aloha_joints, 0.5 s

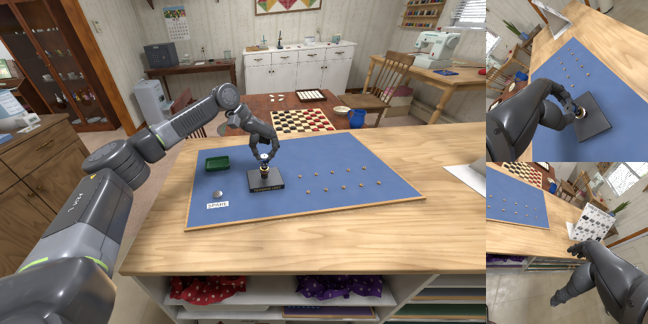R joints 9 129 28 120 111 -62 47, 428 -264 300, 0 0 -100, 100 0 0, 96, tips 15 -12 123, 21 106 124, 4 106 125, -13 107 122, -28 104 102. L joints 96 50 -73 72 103 -72 -33, 621 287 128, 0 1 -100, -59 81 1, 18, tips 16 -31 124, 24 -63 125, 6 -64 125, -9 -40 58, -21 -40 52. Torso joints 191. Base. Head 31 29. Camera 160 54 492, 66 46 -60, 52 -85 -8
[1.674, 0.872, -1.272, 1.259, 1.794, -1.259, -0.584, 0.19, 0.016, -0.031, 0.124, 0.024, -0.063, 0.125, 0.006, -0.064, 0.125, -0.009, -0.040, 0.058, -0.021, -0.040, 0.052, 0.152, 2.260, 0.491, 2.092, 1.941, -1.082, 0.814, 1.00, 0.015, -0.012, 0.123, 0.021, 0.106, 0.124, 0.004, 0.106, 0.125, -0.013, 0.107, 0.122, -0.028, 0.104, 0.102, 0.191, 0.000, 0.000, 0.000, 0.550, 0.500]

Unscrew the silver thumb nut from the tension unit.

[1.756, 0.915, -1.427, 1.624, 1.143, -1.273, 0.791, 0.03, 0.016, -0.036, 0.123, 0.023, -0.061, 0.125, 0.006, -0.062, 0.124, -0.011, -0.043, 0.056, -0.021, -0.042, 0.051, 0.148, 2.261, 0.490, 2.091, 1.939, -1.079, 0.815, 1.00, 0.015, -0.012, 0.123, 0.021, 0.106, 0.124, 0.004, 0.106, 0.125, -0.013, 0.107, 0.122, -0.028, 0.104, 0.102, 0.191, 0.000, 0.000, 0.000, 0.549, 0.500]
